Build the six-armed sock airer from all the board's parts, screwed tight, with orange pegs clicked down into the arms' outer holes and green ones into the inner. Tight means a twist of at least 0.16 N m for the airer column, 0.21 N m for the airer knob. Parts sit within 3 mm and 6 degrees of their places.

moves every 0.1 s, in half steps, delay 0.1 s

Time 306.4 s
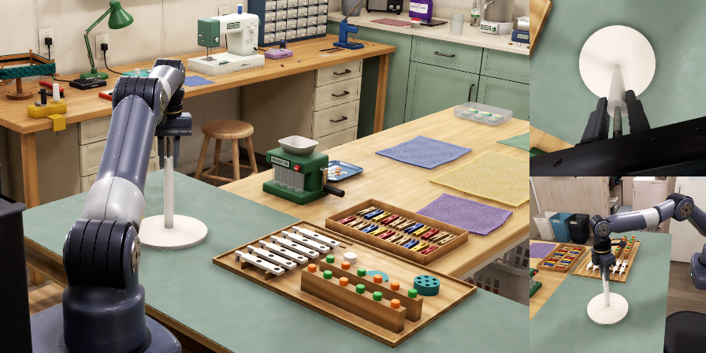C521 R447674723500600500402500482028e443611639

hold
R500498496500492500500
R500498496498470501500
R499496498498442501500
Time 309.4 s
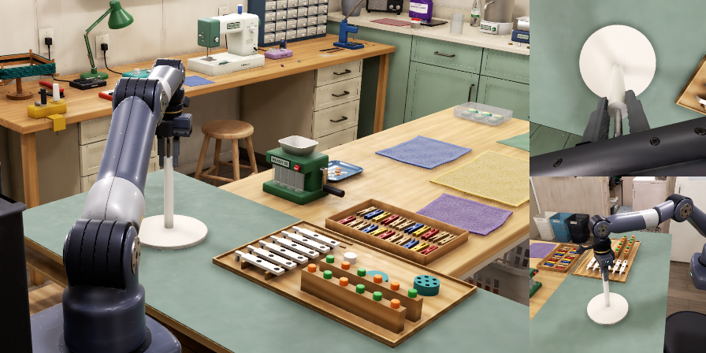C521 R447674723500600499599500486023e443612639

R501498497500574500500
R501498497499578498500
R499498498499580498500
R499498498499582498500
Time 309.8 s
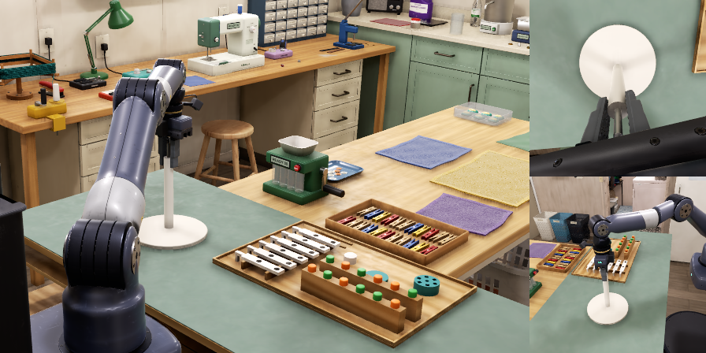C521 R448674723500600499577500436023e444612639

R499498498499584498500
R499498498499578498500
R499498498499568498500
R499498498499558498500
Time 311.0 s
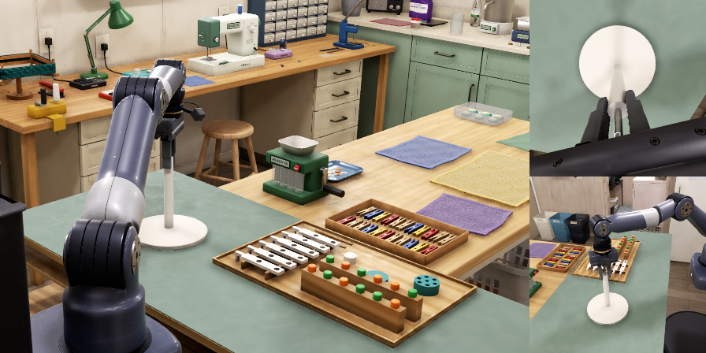C521 R448674723500600500485500401023e444611638

R499498498497512499500
R499500498497524499500
R499502498499528498500
R499502498499526498500
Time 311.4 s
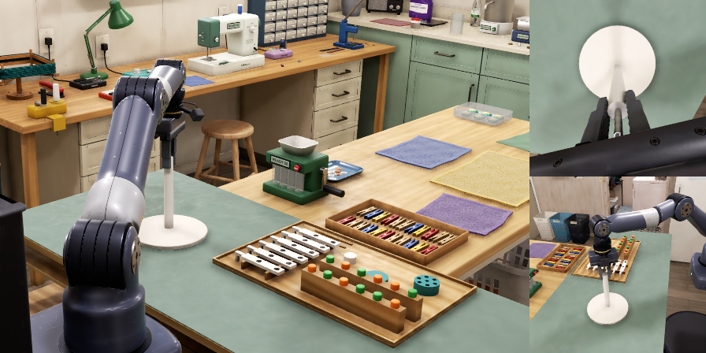C521 R448674723500600500476500403023e444611639

R500502500497516499500
hold
hold
R499500498
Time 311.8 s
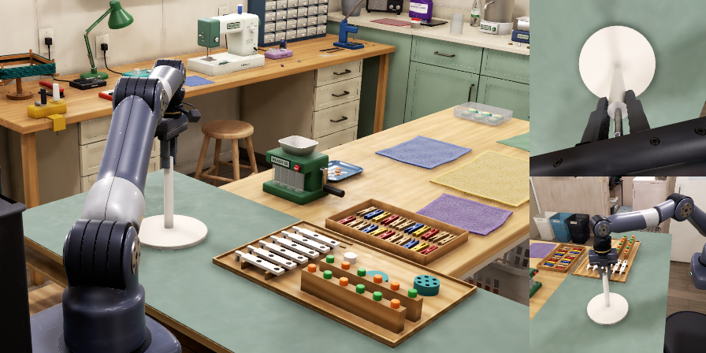C521 R448674723500600500465500406023e444611639

R499498498499500498512
hold
R499498498
hold
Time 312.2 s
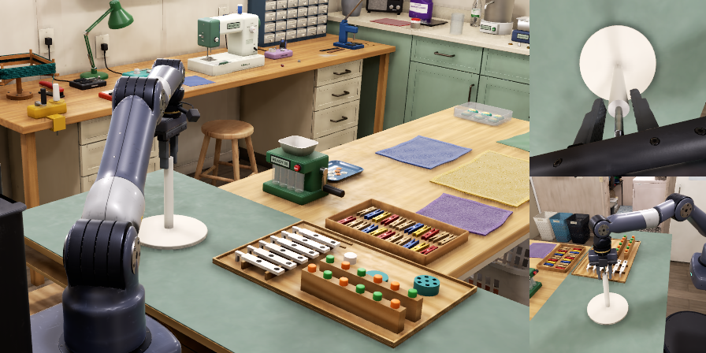C521 R447674723501600500465500406035e443611639

R500494496
R500476496
R501454497
R503432496
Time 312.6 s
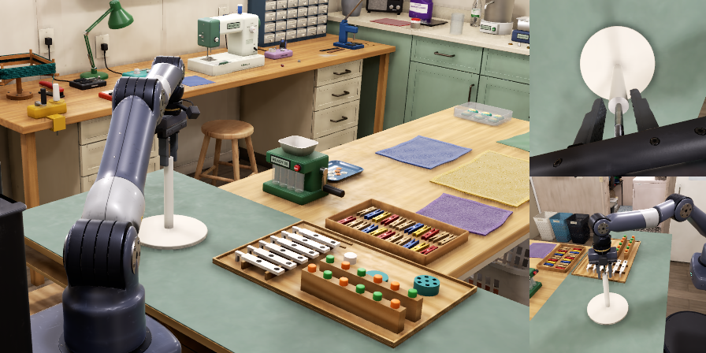C521 R447671723501600499465500406035e443611639

R512424492500500500535
R539446480501494497500
R572478464502488495500
R597508452504486494500
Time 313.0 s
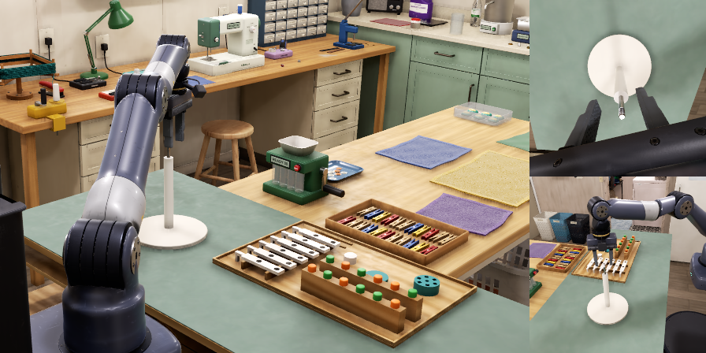C521 R453659721502600500468501405054e445609638

R611524446503484492500
R613532445503484492500
R617534443504482489500
R617534443504482489500
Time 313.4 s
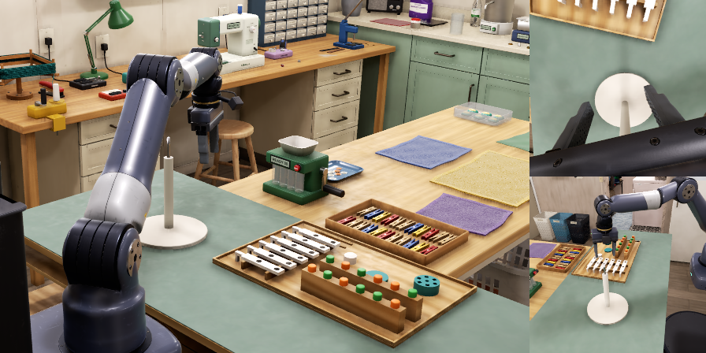C521 R477665710507600503479504402070e453597627

R615532444502482490500
R616532446502484490500
R618532445502484490500
R619534442501482488500
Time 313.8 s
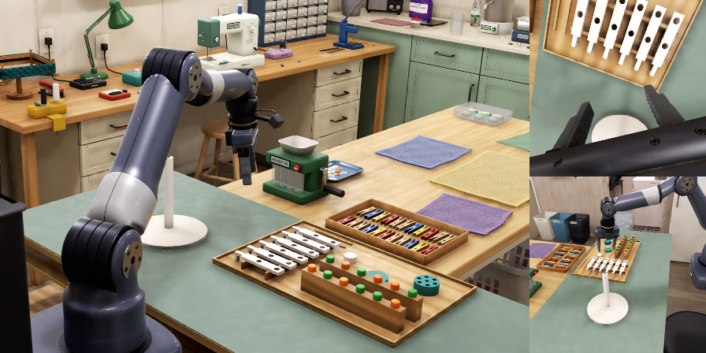C521 R506673696515599506495507400070e465592618

R615532444501482488500
R615532444501484488500
R614532447501484488500
R616534446501484488500
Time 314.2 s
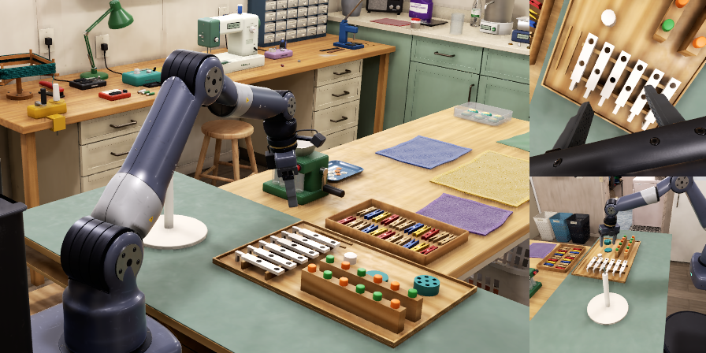C521 R528680686521597509507508401070e472592615

R614534447501484488500
R615532444499484489500
R613532445499484489500
R616532446500484487500
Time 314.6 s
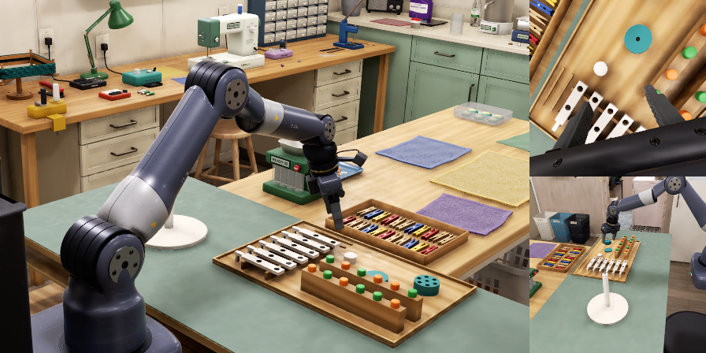C521 R556689673528595512521506403070e487598610

R616534446500484487500
R616532446499484487500
R611532446499484487500
R601530451499486489500
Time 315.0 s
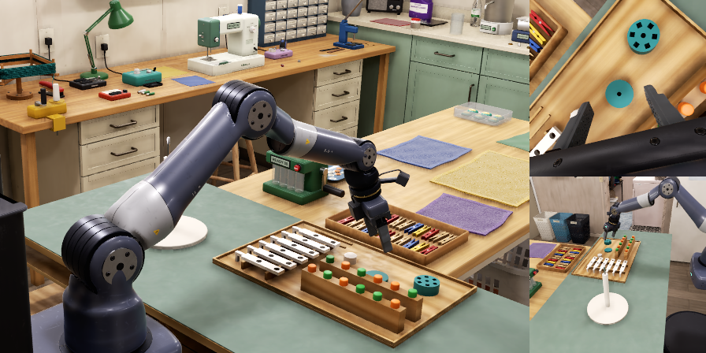C521 R581696661534593515534503406070e500607606

R585526460498488492500
R564522472498492492500
R543518482499494494500
R528518489
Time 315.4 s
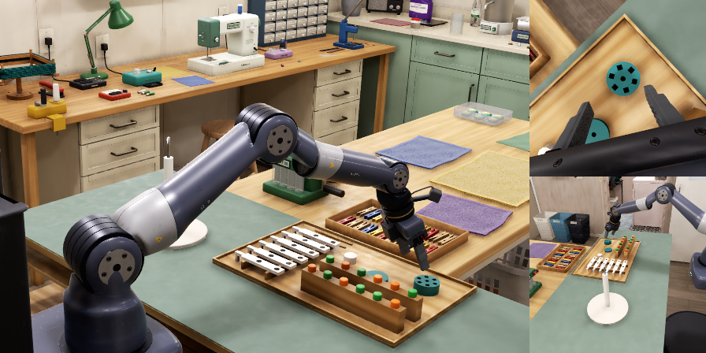C521 R595701655538591517540500408070e507614604

R516518497
R508512498
R502502499
hold
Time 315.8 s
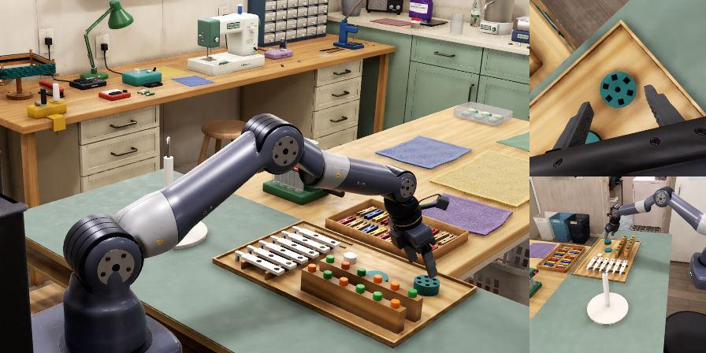C521 R599704655538591517541500409070e510619604

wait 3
R497498499
R496498500
hold
hold
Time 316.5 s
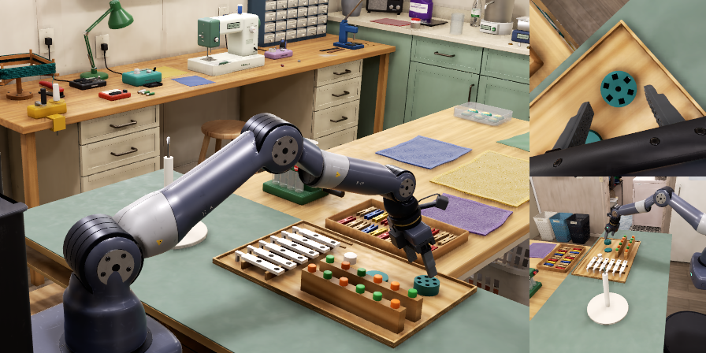C521 R598704655538591517541500409070e510619604

hold
R505516502
R512534503
R515540504
R513536505
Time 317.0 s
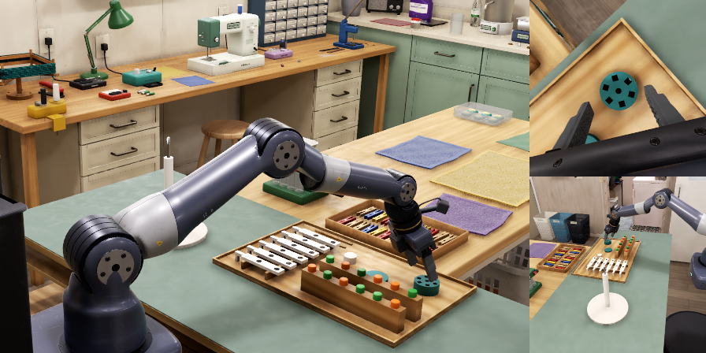C521 R600708655538591517541500409070e511623604

R511530504
R511526504
R505512502
R500504500
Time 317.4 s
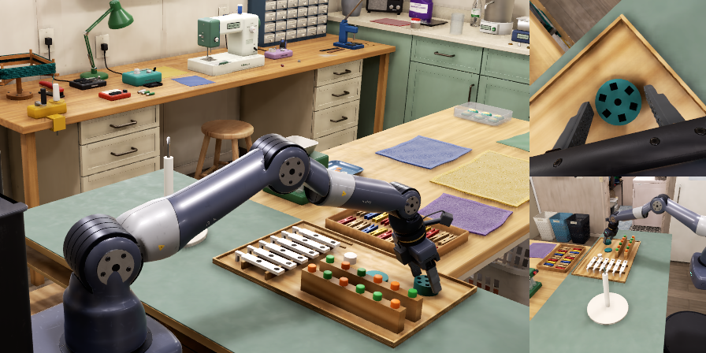C521 R603716657538591517541500409070e514631606

hold
R499498498502498499460
R499498498502498499460
R499498498500500500460
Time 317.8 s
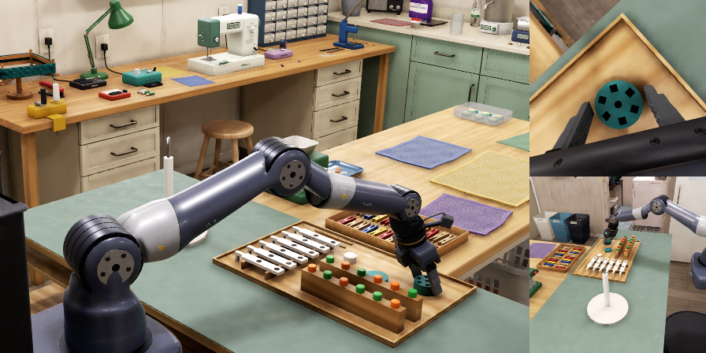C521 R603716657538591518541500409065e514631605

R497498499500500500460
R497498499500500500490
R499498498500500500490
R500498500499500498490
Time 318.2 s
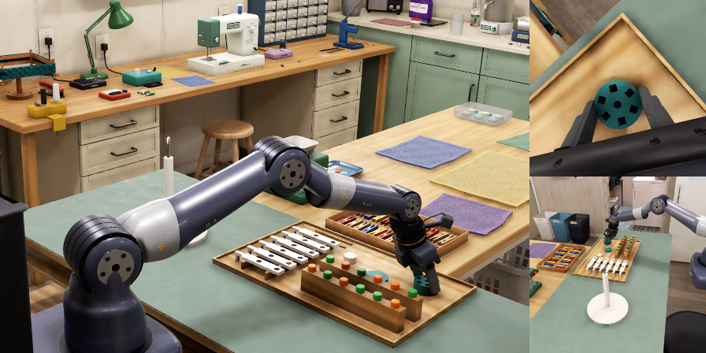C521 R603716657538591517541500409056e514631606

hold
R497498499500500500500
hold
hold
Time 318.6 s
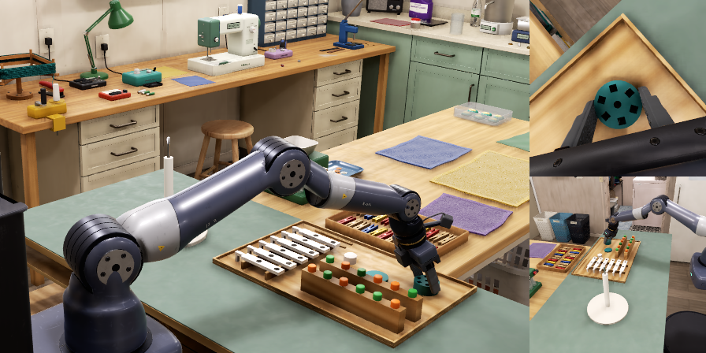C521 R603716657539591517541500409056e514631606

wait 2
R499476498
R492454502
R462444513498492501500
R428448529497484504500
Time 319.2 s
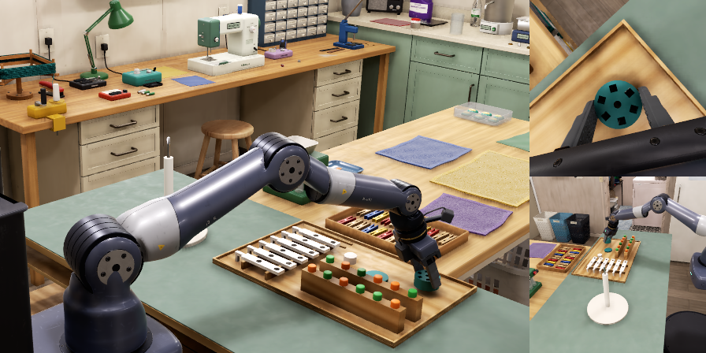C521 R603711657539591517541500409056e513627605

R402448541495476504500
R387450546495472504500
R382450549495472504500
R380450550496472506500
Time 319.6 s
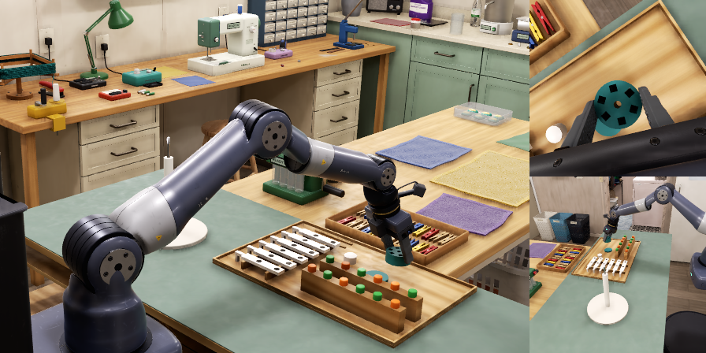C521 R584701665534592521555498417056e502611607

R382452549496472506500
R382452549498470505500
R382452549497470504500
R378450550497470504500
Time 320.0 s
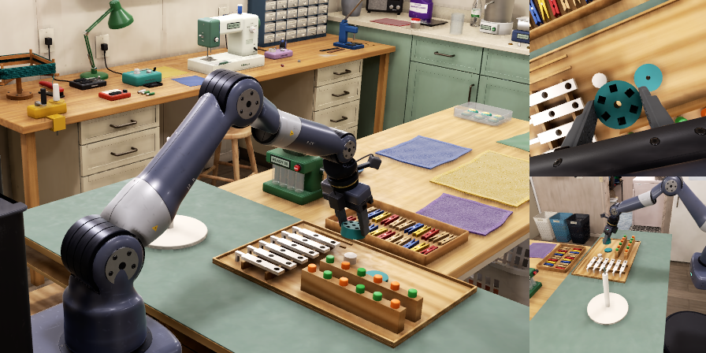C521 R558690676526593524572498430056e489598609

R382450549500472504500
R383450548502472504500
R383452548501472502500
R382452549501470502500
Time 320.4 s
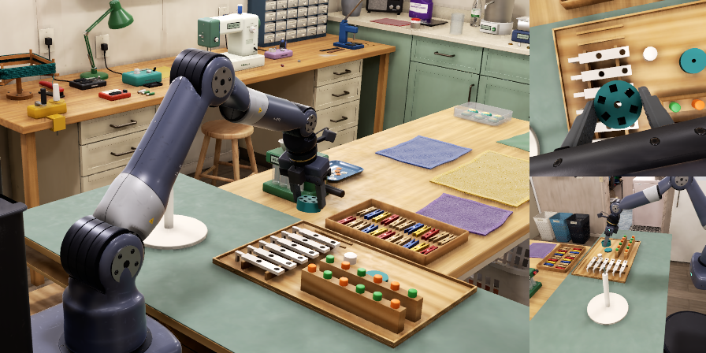C521 R532680688518594528585499448056e476590609

R380450550502470504500
R382450546502472504500
R382448549503470501500
R382450549503470501500
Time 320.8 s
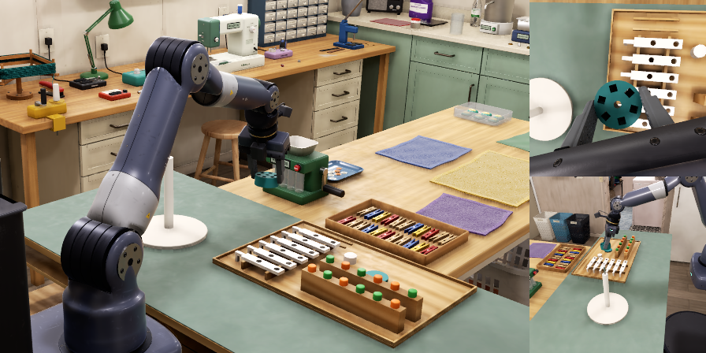C521 R506670699510594532595501467056e465585609

R383450548504472503500
R383450548505472502500
R382452546506472499500
R382450546506472499500
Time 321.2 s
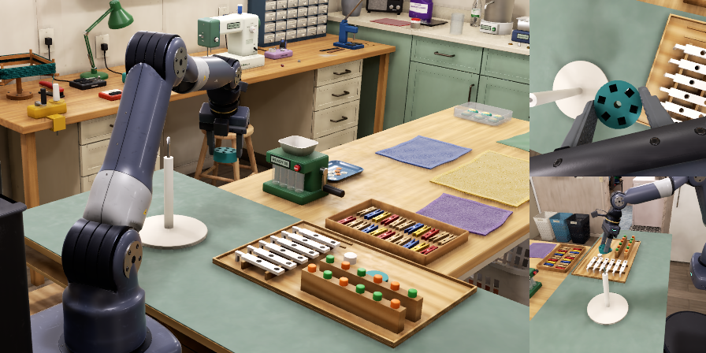C521 R477658711502593536600502491056e453583611

R389452545507472501500
R401458539507476501500
R421468530504480500500
R442480523503486501500
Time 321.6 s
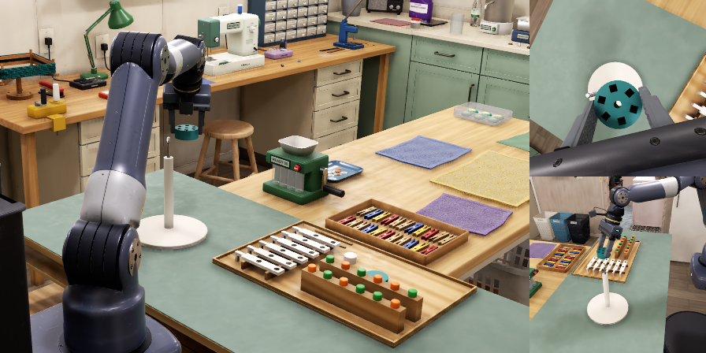C521 R457649720495592540600501509056e447584614

R465496514503490501500
R480506505
R491504500502498499500
hold
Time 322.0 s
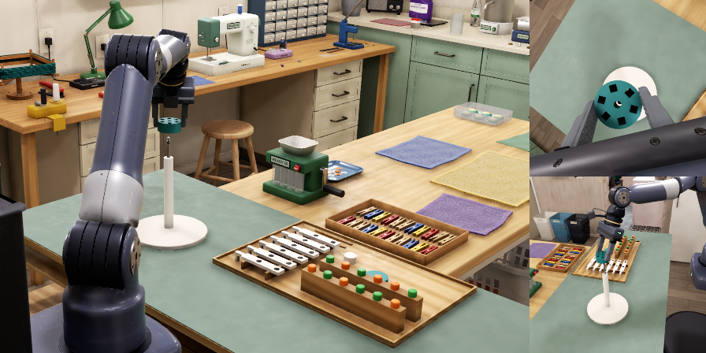C521 R447648724492591540599501517056e445586617

R501498497
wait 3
R503498496
R505498496
hold
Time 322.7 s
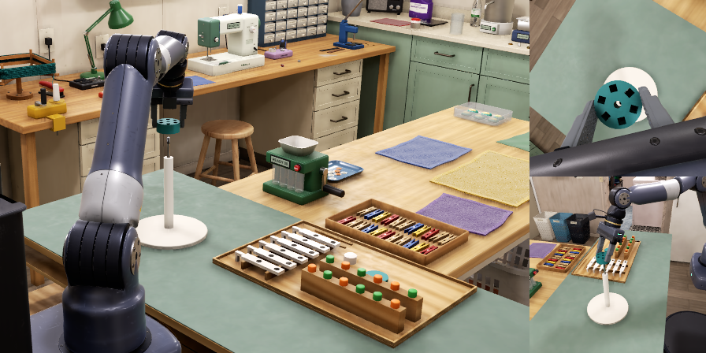C521 R447648724492591541599501517056e445586617

hold
hold
R500500496
R500504496
R498506496
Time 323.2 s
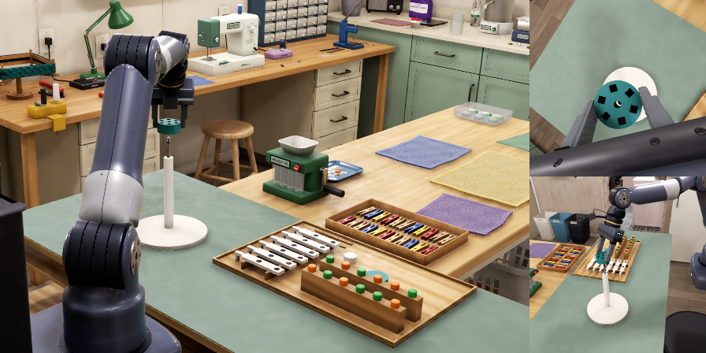C521 R448649724492591541599501517056e445586616

R499506498
R501506497
R501506497
R500508496
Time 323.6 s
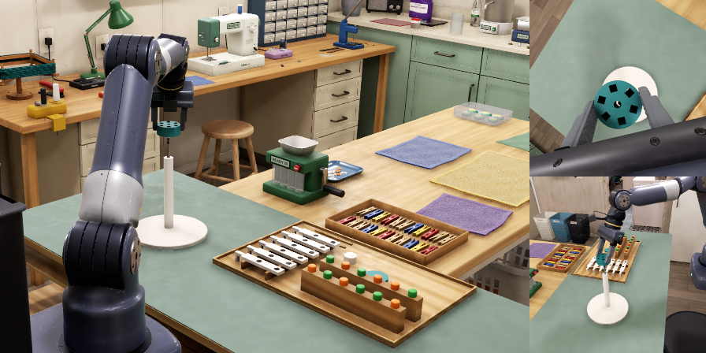C521 R447650724492591541599501517056e445586617

R500508496
R501508497
R501510497
R501510497
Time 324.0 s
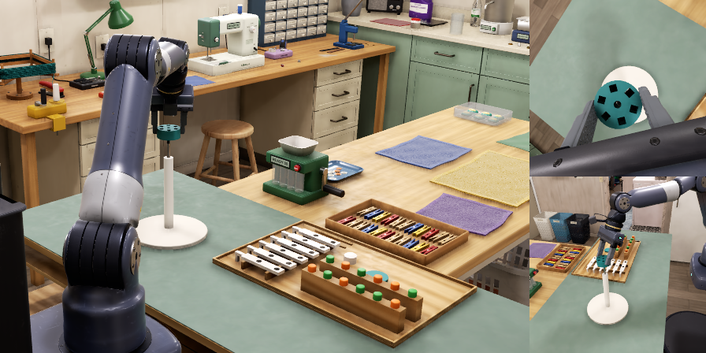C521 R447653724492591541599501517056e445586617

R501510497
R501508497
R501508497
R501510497
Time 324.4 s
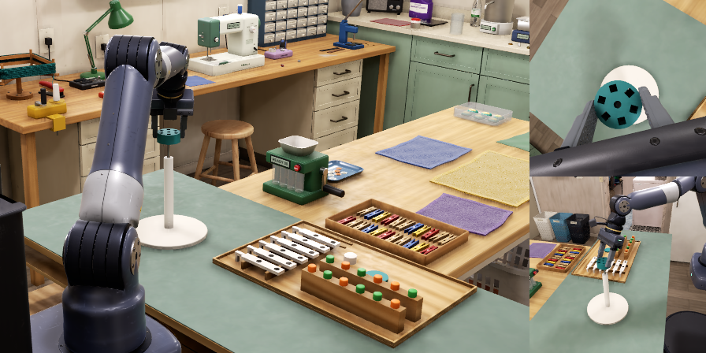C521 R447655724492591541599501517056e445587617

R501510497
R501510497
R501498497
hold
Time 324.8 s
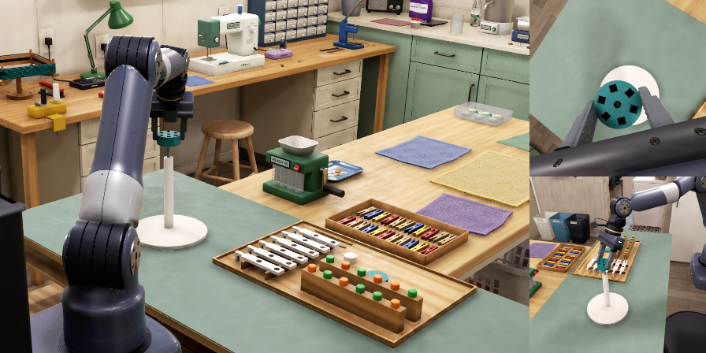C521 R447656724492591541599501517056e445587617

hold
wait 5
R500500496
R500504496
R501510497
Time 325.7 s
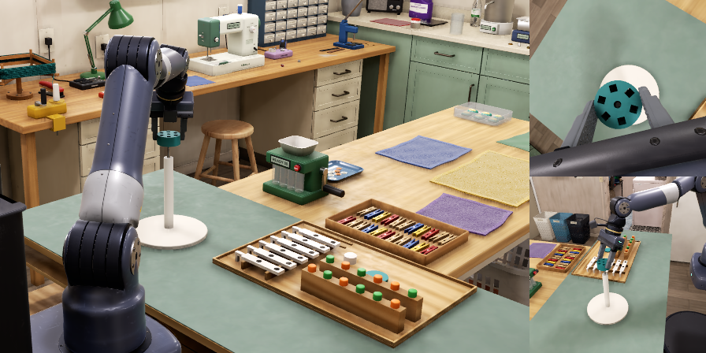C521 R447656724492591541599501517056e445587617

R501498497
hold
hold
hold
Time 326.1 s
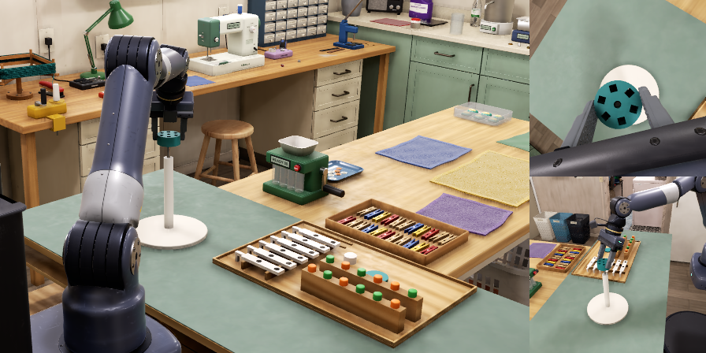C521 R447657724492591541599501517056e445587617

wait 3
R500496496
R500494496
hold
R499498498
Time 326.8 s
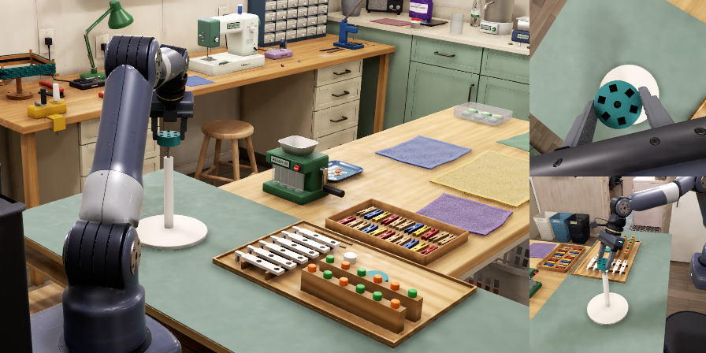C521 R447656724492591541599501517056e445586617

R499502498
R501506497
R500508496
R500510496
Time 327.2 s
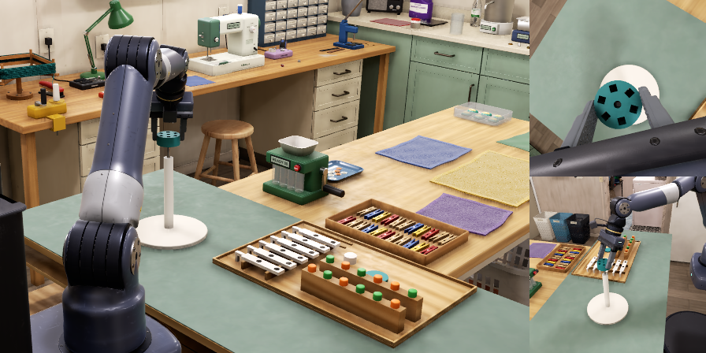C521 R447657724492591541599501517056e445587617

R501508497
R501508497
R501508497
R500508496
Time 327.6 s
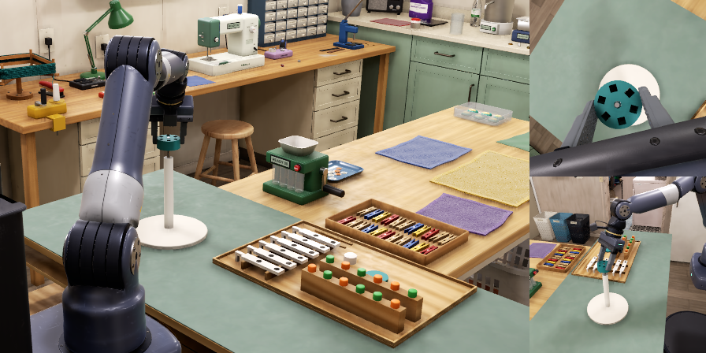C521 R447659724492591541599501517056e445587618

R501508497
R501508497
R501508497
R500508496
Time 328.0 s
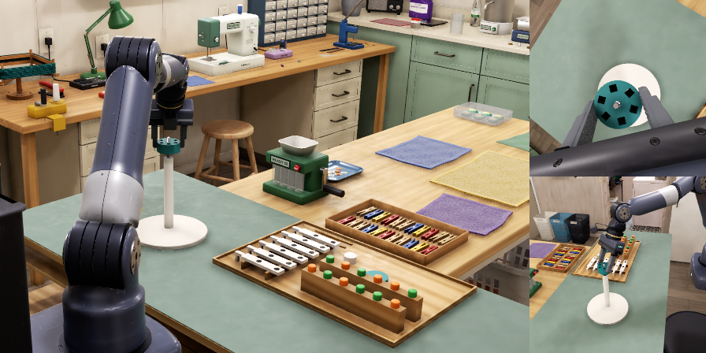C521 R447661724492591541599501517056e445587618

R498508496
R499508498
R501508497
R501508497
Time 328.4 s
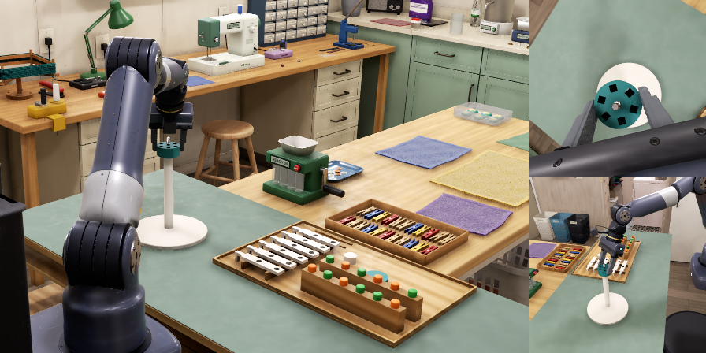C521 R447664724492591541599501517056e445588619

R500508496
R500508496
hold
R501498497
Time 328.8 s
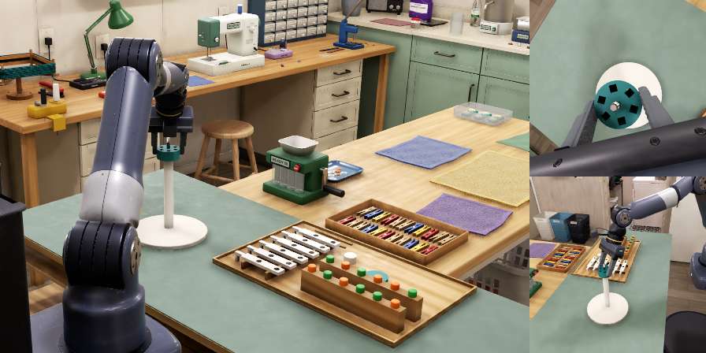C521 R447666724492591541599501517056e445588619

hold
hold
hold
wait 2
R501498497500500500513
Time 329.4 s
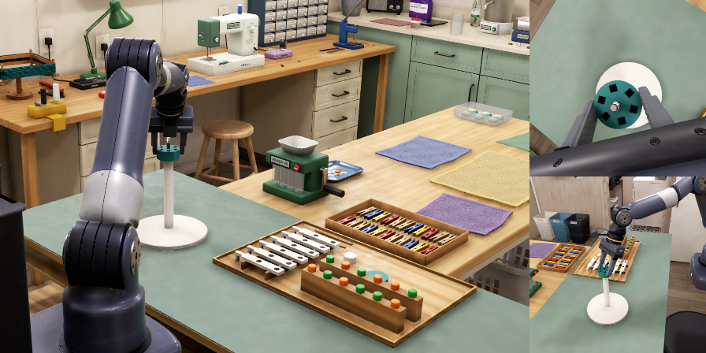C521 R447666724492591541599501517056e445588619

hold
hold
hold
hold
R499484498
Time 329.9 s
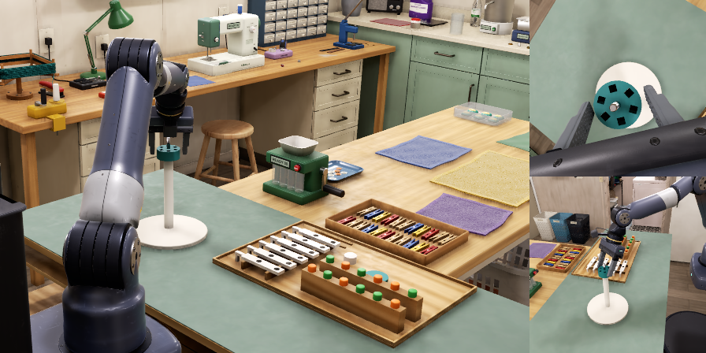C521 R447666724492591541599501517069e445588619

R499466498
R500448496
R501436497500500500463
R501444497
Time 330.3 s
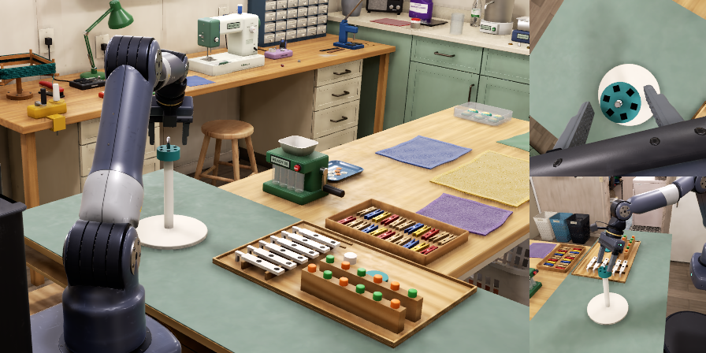C521 R447658724492591541599501517069e445587618

R501460497
R501478497
hold
hold
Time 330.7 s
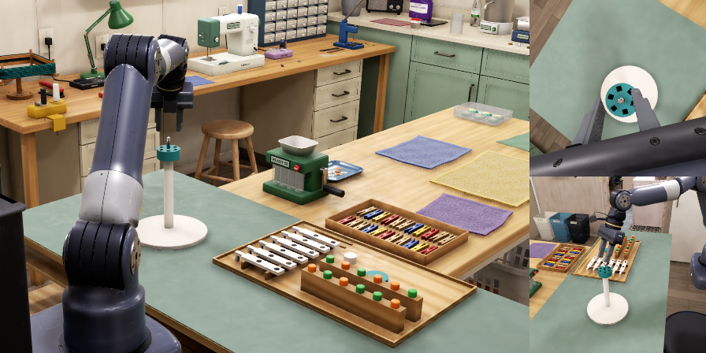C521 R447650724492591540599501517032e444586616

hold
B500503500
B499512500
B498527500
